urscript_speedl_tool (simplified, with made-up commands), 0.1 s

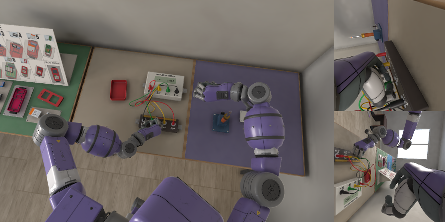R 140 783 376, -38 59 72, -91 -8 -41, 10, tips 18 29 106, 17 65 108, 6 43 74, -10 40 66. L -58 1025 314, -2 50 87, -100 0 -2, 2, tips 18 -33 108, 19 -55 109, 7 -45 62, -10 -43 56. Base. Camera 1068, 1 94 33, 100 -1 0

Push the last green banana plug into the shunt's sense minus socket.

right: speedl(in_tool([0.000, 0.000, 0.000, 0.00, 0.00, 0.00]), a=5)
right: rq_move(229)
right: set_thumb([0.000, 0.000, 0.000])
right: set_index([0.000, 0.000, 0.000])
right: set_middle([0.000, 0.000, 0.000])
right: set_ring([0.000, 0.000, 0.000])
left: speedl(in_tool([0.000, 0.000, 0.000, 0.00, 0.00, 0.00]), a=5)
left: rq_move(254)
left: set_thumb([0.000, 0.000, 0.000])
left: set_index([0.000, -0.008, 0.009])
left: set_middle([0.000, 0.000, 0.000])
left: set_ring([0.000, 0.000, 0.000])
set_base([0.000, 0.000, 0.00])
